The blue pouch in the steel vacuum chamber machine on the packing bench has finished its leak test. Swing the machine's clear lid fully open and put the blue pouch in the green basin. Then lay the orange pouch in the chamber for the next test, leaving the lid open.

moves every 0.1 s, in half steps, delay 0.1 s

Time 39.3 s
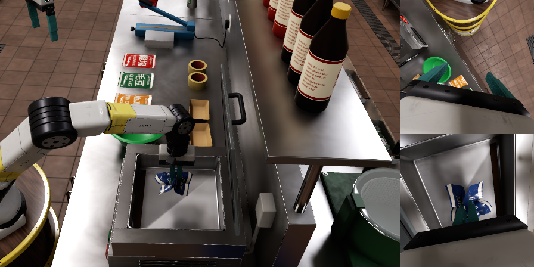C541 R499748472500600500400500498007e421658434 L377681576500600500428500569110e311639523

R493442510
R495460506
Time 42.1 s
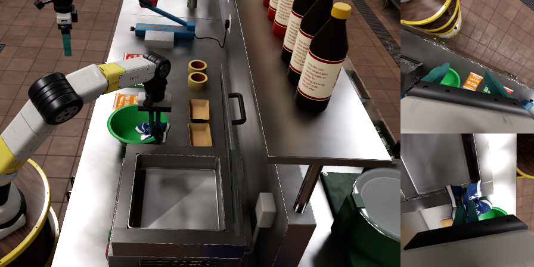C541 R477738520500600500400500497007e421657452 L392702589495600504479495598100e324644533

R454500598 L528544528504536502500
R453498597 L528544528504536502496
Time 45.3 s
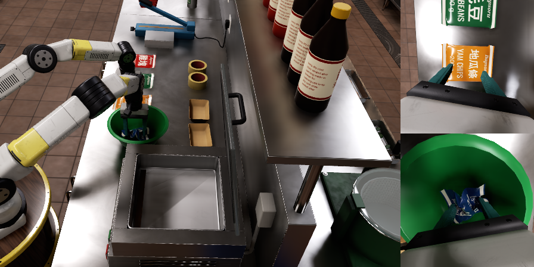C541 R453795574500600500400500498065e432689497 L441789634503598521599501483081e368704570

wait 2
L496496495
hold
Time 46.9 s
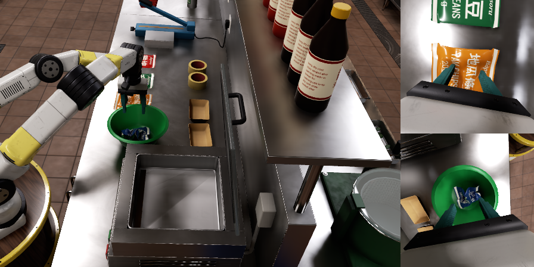C541 R453758570501600500400501498065e426672487 L445802638504596527599501485058e372714570

R498426425 L496508495500500500490
R498446407 L496508495499500502490
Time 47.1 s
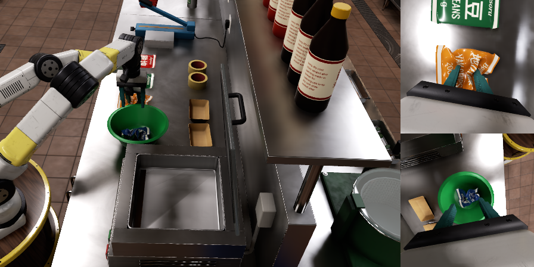C541 R453748565501600500400501498065e423667482 L445802638505596528599500485040e371713570

R496468397 L496506495498500499490
R495484392e475460418 L496506495498500499490
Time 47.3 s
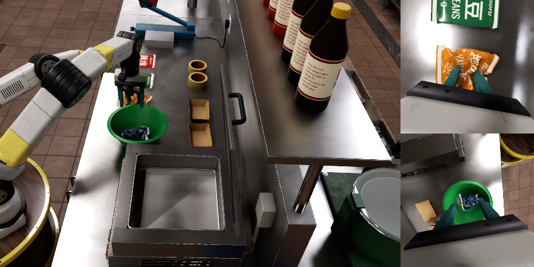C541 R453742555501600500400501498065e420660473 L445802638504596528599500485043e372714570

R496492388 L497508496500500500490
R497492386 L497506496500500500490
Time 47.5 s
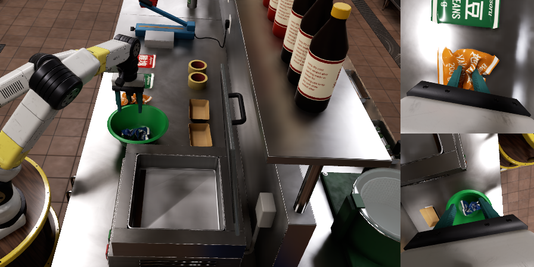C541 R453740543501600500400501498065e416655464 L445802638504596527599500485031e371714570

R496492388 L497506496498500499490
R496492390 L497506496498500499490
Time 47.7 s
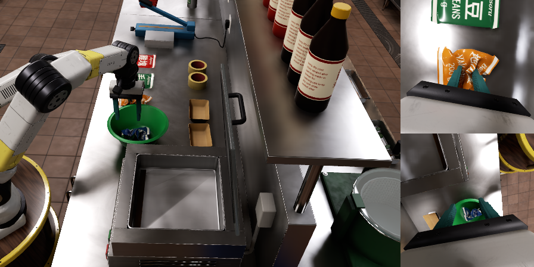C541 R453739531501600500400501498065e411650455 L445802638504596528599500485033e372714570

R496492388 L496506495500500500490
R496492388 L496508495500500500490
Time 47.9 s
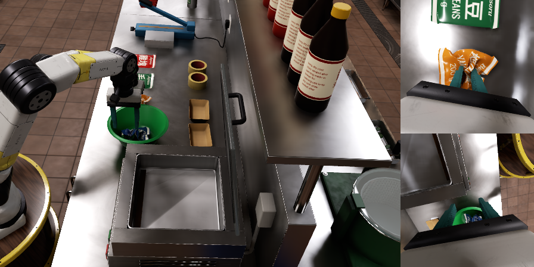C541 R452738516501600500400501498065e399644446 L445802638504596528599500485023e372714570

R496492388 L496508495498500499490
R496492390 L496508495498500499490
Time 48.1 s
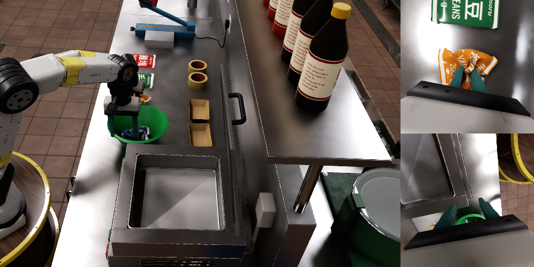C541 R452738507501600500400501498065e395643444 L445802638504596528599500485024e372714570

R496492388 L497508496498500499492
R496492390 L497508496498500499492
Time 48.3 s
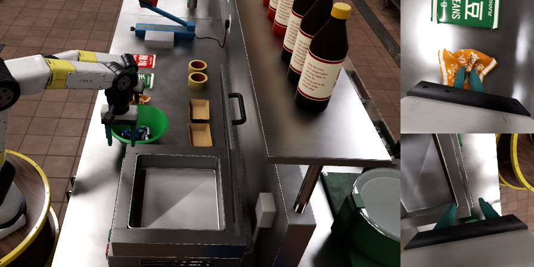C541 R452737495501600500400501498065e387640442 L445802638504596528599500485016e372714570

R495494394 L496508495500500500492
R495494403
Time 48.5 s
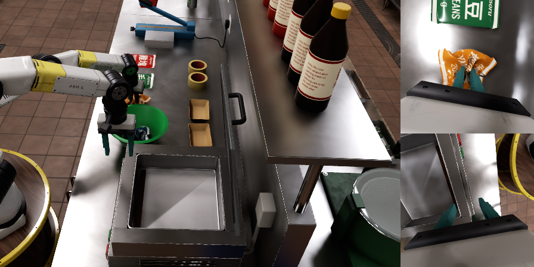C541 R452736480500600500400500498065e376638441 L445802638505596528599500485015e372713570

R498494425 L497508496497500501495
R497496449 L497508496497500501495
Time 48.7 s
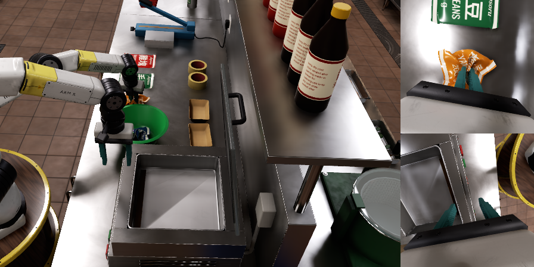C541 R452736472500600500400500498065e374637441 L445802638504596529599500485010e372713570

R498498474 L496508495498500499495
hold
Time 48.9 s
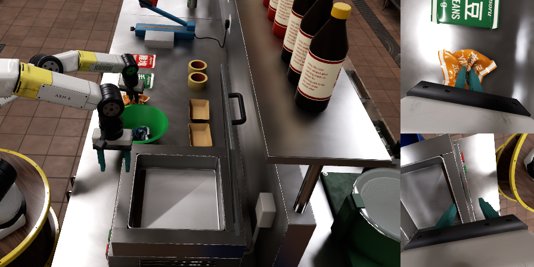C541 R452736466500600500400500498065e372637441 L445802638504596528599500485010e372714570

hold
hold
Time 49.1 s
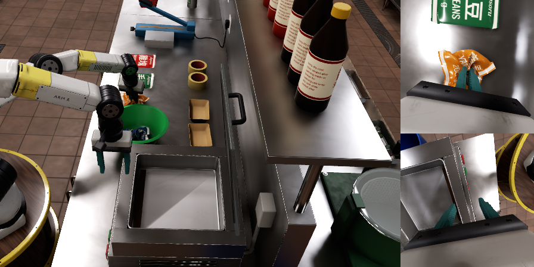C541 R451735465500600500400500498065e372637441 L445802638505596528599500485007e371713570

hold
hold
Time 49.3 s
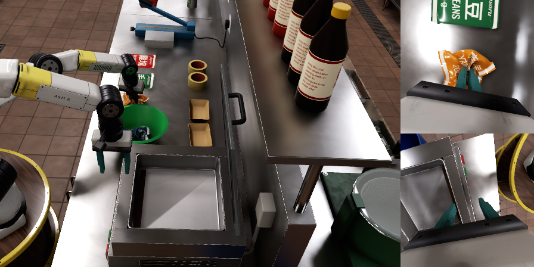C541 R452735465500600500400500498065e372637441 L445802638505596528599500485007e371713570

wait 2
L497494496
L497478496
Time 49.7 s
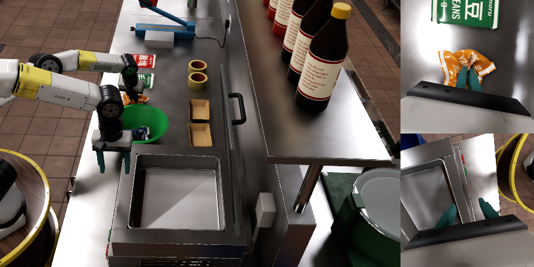C541 R452735465500600500400500498065e372637441 L445802638505596528599500485007e371713570

L496460494
L497444492
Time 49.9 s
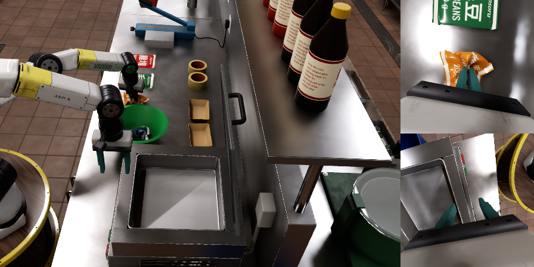C541 R452735465500600500400500498065e372637441 L445799638504596527599500485006e371713570

L499422488500500500500
L499404484
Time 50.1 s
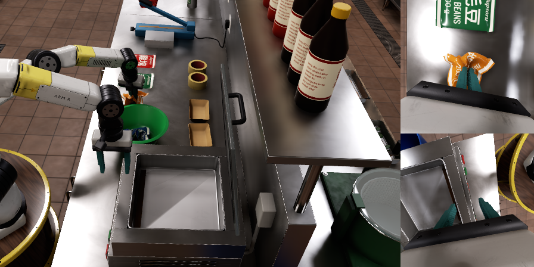C541 R452735465500600500400500498065e372637441 L445793637504596527599500485006e370709570

L501394480
L501394480
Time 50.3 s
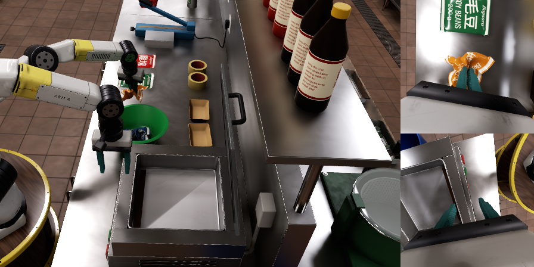C541 R452735465500600500400500498065e372637441 L445782635504596527599500485006e370704568

L500398482
L498410481
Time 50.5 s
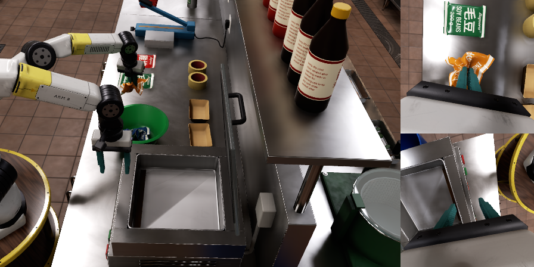C541 R452735465500600500400500498065e372637441 L445771633504596527599500485006e369698566

L498432486
L497454492
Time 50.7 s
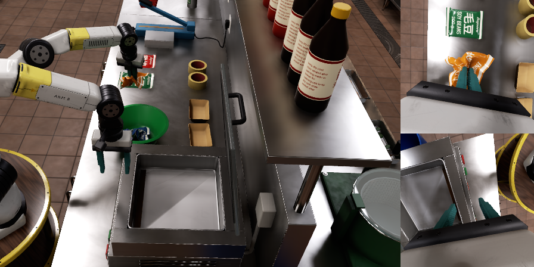C541 R452735465500600500400500498065e372637441 L446762631505596527599500485006e369695564

L497476496
hold
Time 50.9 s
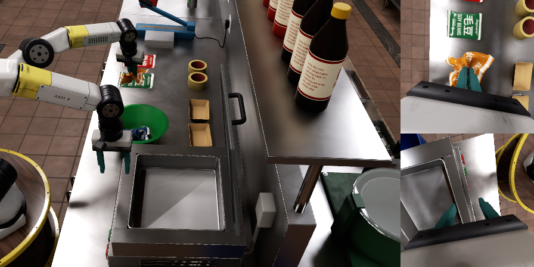C541 R452735465500600500400500498065e372637441 L446758631504596527599500485006e369694563

hold
hold
